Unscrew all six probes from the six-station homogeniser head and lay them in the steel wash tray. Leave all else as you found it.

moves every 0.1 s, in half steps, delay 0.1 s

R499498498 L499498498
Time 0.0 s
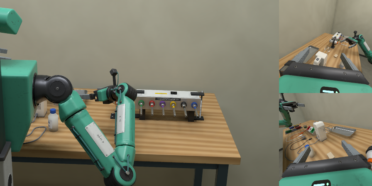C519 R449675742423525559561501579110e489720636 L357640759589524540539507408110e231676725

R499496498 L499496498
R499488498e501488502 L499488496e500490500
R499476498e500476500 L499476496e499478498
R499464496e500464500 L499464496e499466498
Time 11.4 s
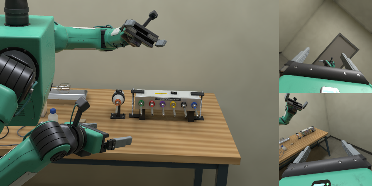C519 R487625530559525577579501439110e381670490 L517578622533473410421440489110e465614756

L643548600470442550500
L645576620476434552500e481476519
L636606637486428555500e482478516
L616632654495426558500
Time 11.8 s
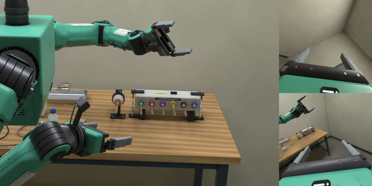C519 R487625530559525577579501439110e381670490 L547590644576477439455414476110e460610759

L587650670502424560500
L552664679510424564500e483478512
L518668681515426567500e481478514
L482664676519432567500e483480512
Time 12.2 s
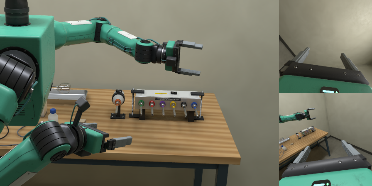C519 R487625530559525577579501439110e381670489 L563622680598517489512408464110e456605763

L451656669521436567500e484486509
L424638656521442567500e484482509
L404620642521448567500e484486509
L392598622521454565500e489488506
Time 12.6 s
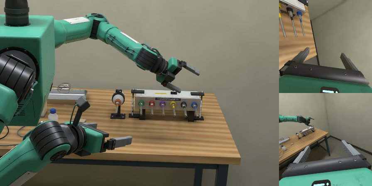C519 R487625530559525577579501439110e381670490 L554651711579554530562428468110e452603765

L386580603517460562500e487492506
L391558585516466556500e489490506
L396544569512470551500e494494502
L408530552510474545500e493496504
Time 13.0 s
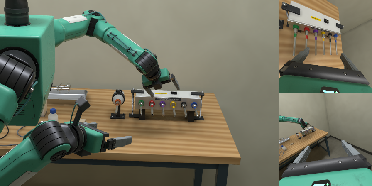C519 R487625530559525577579501439110e381670490 L529670735532575557595471485110e448600767

L422518539508480537500e498494501
L439512528505486530500
L457506518504490520500
L473502508502494512500
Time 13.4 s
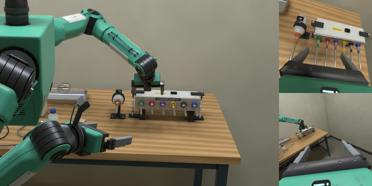C519 R487625530559525577579501439110e381670490 L513674743504577564600497497110e446600768

hold
hold
hold
hold
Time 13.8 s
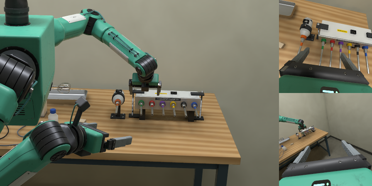C519 R487625530559525577579501439110e381670490 L511674744500577564600500499110e446600768

hold
L496498499
hold
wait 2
L497504505499500503460
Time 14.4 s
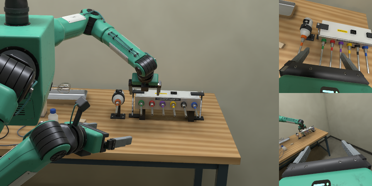C519 R487625530559525577579501439110e381670490 L511674744500577564600500499110e446600768

L495514512496500508460
L493524519492498513460
L493534525490498516460
L493538530492498513472
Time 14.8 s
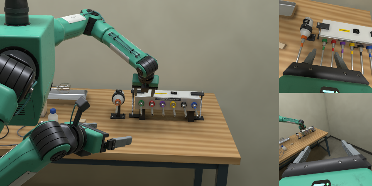C519 R487625530559525577579501439110e381670490 L510678747495579561600507500045e445601768

L493538530494500508500
L493532523497500503500
L495522516498500501500
L496510508
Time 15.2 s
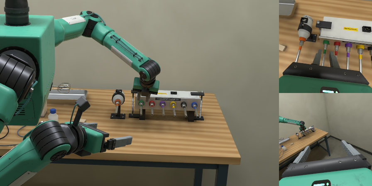C519 R487625530559525577579501439110e381670490 L510685752490581558599513500028e445602768

hold
hold
L496510508
L497522516
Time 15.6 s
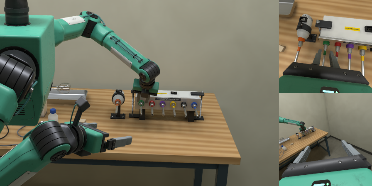C519 R487625530559525577579501439110e381670490 L509687753490581558599513500028e444603768

L494528521
L496528520
L493526519
L497522516
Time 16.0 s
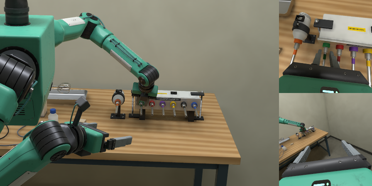C519 R487625530559525577579501439110e381670490 L508693758490581558599513500028e443605768

L497514509
L497506505e506496498
hold
hold
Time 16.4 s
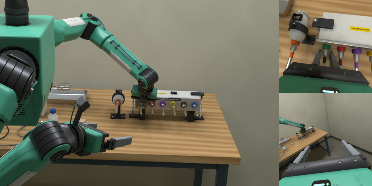C519 R487625530559525577579501439110e381670490 L508696760490581558599513500028e444605768

L497498499
L497498499500500500472
hold
hold
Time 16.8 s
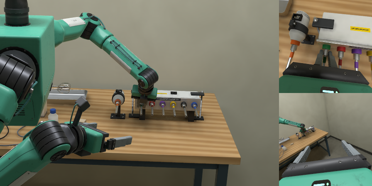C519 R487625530559525577579501439110e381670490 L508696760490581558599513500017e444605768

hold
L500498500499500492500
L500498500498500475500
L502498499499500463500
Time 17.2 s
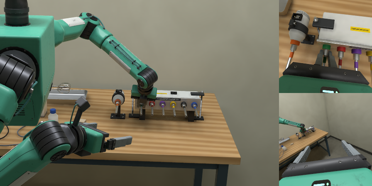C519 R487625530559525577579501439110e381670490 L508696760495582557600506500017e441604769

L502498499499500458500
L502498499499500458500
L502498499500500460500
L502496499500498460500
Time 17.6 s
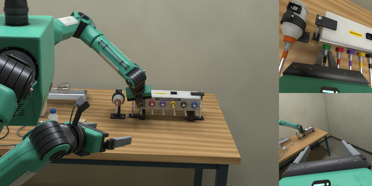C519 R487625530559525577579501439110e382670489 L509696760520580557597476499017e431605772

L502496499499498458500
L502496499499500458500
L500496500500500460500
L500496500498500467510
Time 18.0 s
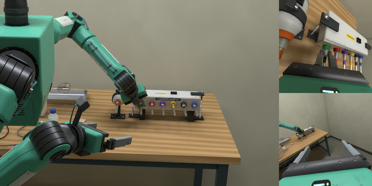C519 R487625530559525577579501439110e382670489 L509695760542570557586449499017e423605774

L500496500500498479507
L497498499501498496500
L497498497500500513500
L495498491500500525500
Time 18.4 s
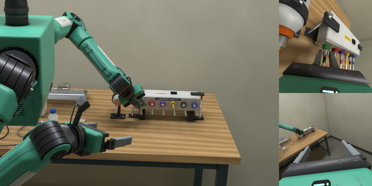C519 R487625530559525577579501439110e382670489 L510695760547567557582443500024e422605774

L494496481500500534500
L495498470501500537500e548498491
L495498466501500537500e555496489
L495498466501500537488
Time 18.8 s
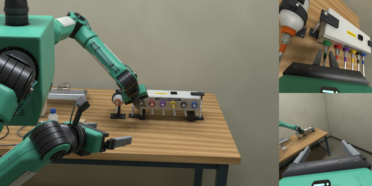C519 R487625530559525577579501439110e382670489 L509695755530576557593464500024e428605773

L495498472499500538500
L500498479499500538500
L507498487501500535500
L508508491500500527500
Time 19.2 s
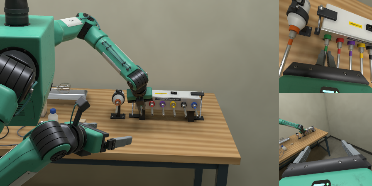C519 R487625530559525577579501439110e382670489 L509695750505582558600494500014e442605769

L506528494500500513500
L507544496
L506554498
L499544498
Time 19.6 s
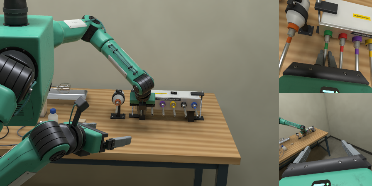C519 R486625530559525577579501439110e382670489 L509702749500582558600500500014e447608767

L488526502
L482500502
L484470501500500500500
L489450499e484476509
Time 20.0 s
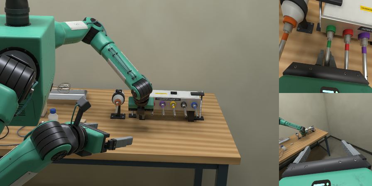C519 R488625530559525577579501439110e382670489 L508703749500582557600500499014e446609767

L491442499
L493450498
L492470496
hold
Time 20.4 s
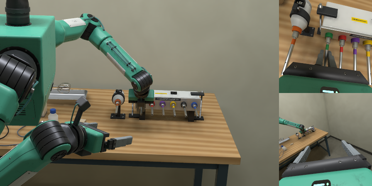C519 R487625530559525577579501439110e381670490 L508695749501582557600500499015e443605768

hold
L491496499
L494496502500500500514
L500494506
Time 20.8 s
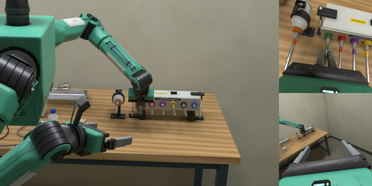C519 R487625530559525577579501439110e381670490 L508695749501582557600499499015e443605769

L505494515500500506500
L506496525501500516500
L503500530500500525500
L500500534500500527500
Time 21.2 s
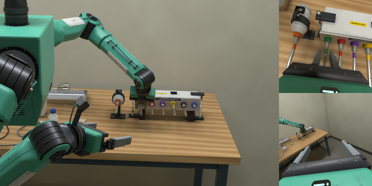C519 R487625530559525577579501439110e381670490 L508694754492582557599510499028e444605768

L498498526500500521500
hold
hold
L498496501500500500500
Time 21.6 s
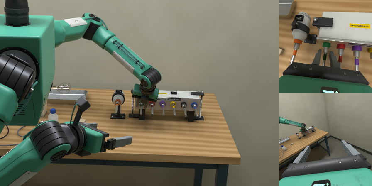C519 R487625530559525577579501439110e381670490 L508694758484580557598519499028e446605767

hold
hold
L498504507
L498506513502498499500
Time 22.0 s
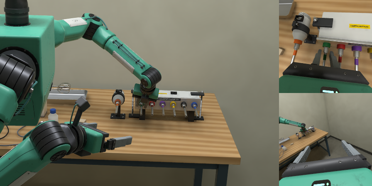C519 R487625530559525577579501439110e381670490 L508695758484581557598520499028e446605767

L497504511
L497500505500500500500
hold
L497498499
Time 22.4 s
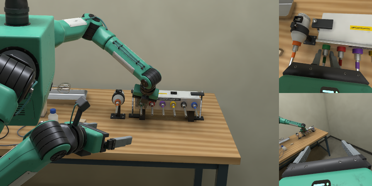C519 R487625530559525577579501439110e381670490 L508695760484580557598520500028e446605767

L499498498500500500472
hold
L497498499
hold
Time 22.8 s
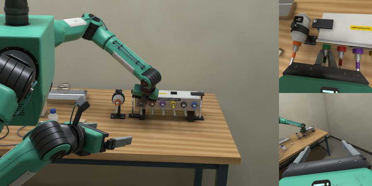C519 R487625530559525577579501439110e381670490 L508695760484580557598520500017e446605767

L499498498501500496500
L500498500501500483500
L502498499500500468500
L502498499500500460500
L502498499499500458500
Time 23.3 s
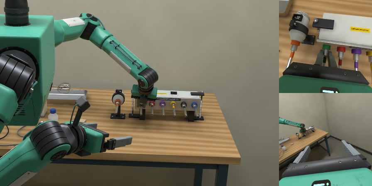C519 R487625530559525577579501439110e381670490 L508695760493581558600509500017e442605769

L502498499499498458500
L502498499500498460500
L502498499500500460500
L502496499500500460500
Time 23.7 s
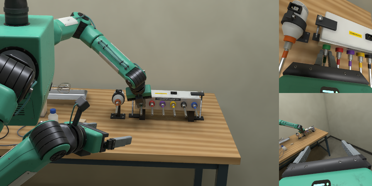C519 R487625530559525577579501439110e381670490 L509695760517580558598479500017e432605772

L502496499500500460500
L502496499499498463510
L502496499498500473506
L498498501500500487500
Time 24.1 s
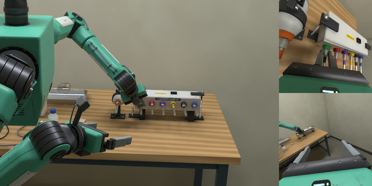C519 R487625530559525577579501439110e382670489 L510695760541571558587450500027e423605774

L495498497501500502500
L494498494500500515500e520496496
L495496483500500525500
L496496474500500532500
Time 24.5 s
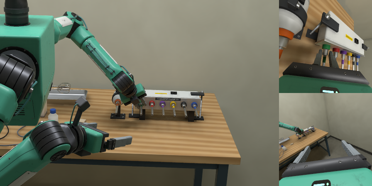C519 R487625530559525577579501439110e381670490 L509695759538572557589454499023e426605773

L496498468501500535500
L496498468501500535489
L497496470500500534500
L497496476500500534500
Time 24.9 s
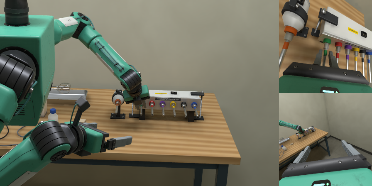C519 R487625530559525577579501439110e381670490 L509695753519580558597477500012e436605771

L503498482500500534500
L508502491501500529500
L509520495499500517500
L507538496e531510486
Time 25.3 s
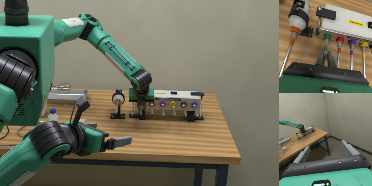C519 R487625530559525577579501439110e381670490 L509695750501582558600499500015e444606768

L506550498
L504552499
L494540500
L484516503
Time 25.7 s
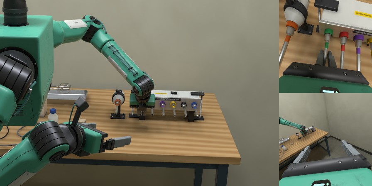C519 R486625529559525577579501439110e382670489 L509703749500582557600500500014e447608766

L484486503
L487458500
L491442497
L492444496
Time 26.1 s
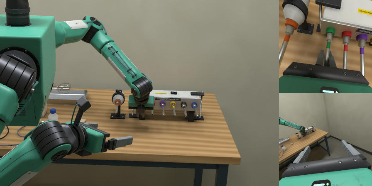C519 R487625530559525577579501439110e381670490 L508700749500582557600500499014e444607768

L493464498
L493480498
hold
hold
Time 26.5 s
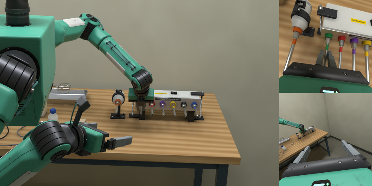C519 R487625530559525577579501439110e381670490 L508695749501582557600499499015e442605769

L497496505501498502513
L504496511501498504500
L506496519501500510500
L503500529500500521500
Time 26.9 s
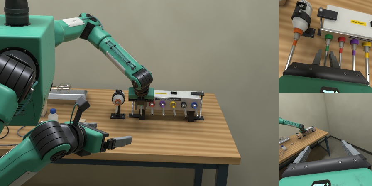C519 R487625530559525577579501439110e381670490 L508694750500582557600500500027e442605769

L500500534500500527500
L500498532500500525500e524494490
L497498518501500516500
L497496505
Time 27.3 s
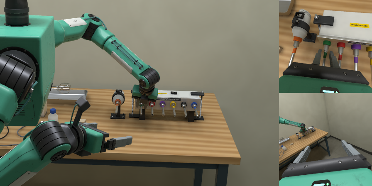C519 R487625530559525577579501439110e381670489 L508694757486581557598517500027e446605767

hold
hold
L499504509
L497508516499502498500
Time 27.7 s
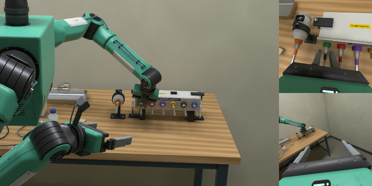C519 R487625530559525577579501439110e381670490 L508694758484580558598520500027e447605767

hold
L497500505
hold
L498498501500500500472
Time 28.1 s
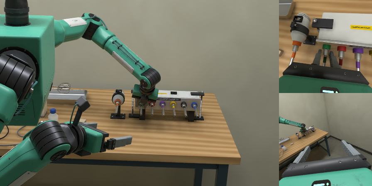C519 R487625530559525577579501439110e381670490 L508695760485580558598519499027e446605767

L497498499
hold
hold
L499498498499500492500
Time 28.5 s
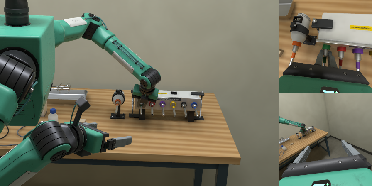C519 R487625530559525577579501439110e381670490 L508695760485580558598519499017e446605767

L499498498498498475500
L499498498499498463500
L500496500499500458500
L500496500500500460500
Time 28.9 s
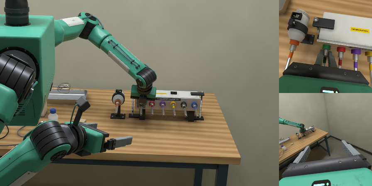C519 R487625530559525577579501439110e381670490 L508696760500582557600501499017e438604770

L500496500500498460500
L500496500500498460500
L502496499499498458500
L500496500499500458500
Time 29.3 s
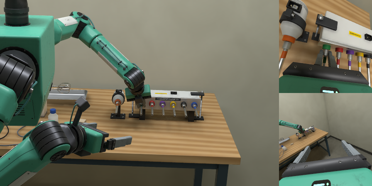C519 R487625530559525577579501439110e381670490 L509696760523579557596473499017e428605773

L500494500499500458500
L500496500500498466510
L500496500500498479506
L497496499501500496500
